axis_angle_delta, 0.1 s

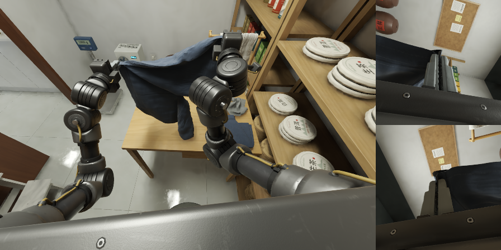R 619 -183 1419, 99 -17 4, 4 0 -100, 2. L 686 233 1309, 98 -16 -9, 9 -1 100, 3. Base. Head -6 54. Camera 127 -7 1627, 58 -6 -81, -10 -100 0

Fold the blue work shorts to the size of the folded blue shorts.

right position: -0.4 0.0 0.2; rotation: -0.03 -0.99 -0.13 0.3; gripper: 0.1
left position: -0.3 0.0 0.2; rotation: -0.16 -0.97 0.15 0.3; gripper: 0.0
base: 0.0 0.0 0.0
